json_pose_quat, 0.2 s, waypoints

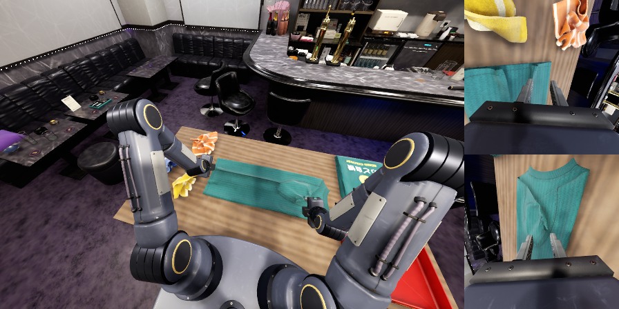R 407 -247 125, 65 0 -76, -75 -20 -63, 35. L 518 260 120, 64 0 -77, 77 0 64, 35. Base. Camera 48 19 819, 63 16 -76, 25 -97 0
{"right": {"position": [0.407, -0.247, 0.125], "rotation": [0.216, -0.728, 0.593, -0.267], "gripper": 0.035}, "left": {"position": [0.518, 0.260, 0.120], "rotation": [0.241, 0.666, 0.664, 0.241], "gripper": 0.035}, "base": [0.000, 0.000, 0.000]}

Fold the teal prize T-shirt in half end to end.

{"right": {"position": [0.408, -0.247, 0.125], "rotation": [0.214, -0.729, 0.593, -0.265]}, "left": {"position": [0.518, 0.259, 0.119], "rotation": [0.240, 0.666, 0.664, 0.241]}, "base": [0.054, 0.004, 0.000]}
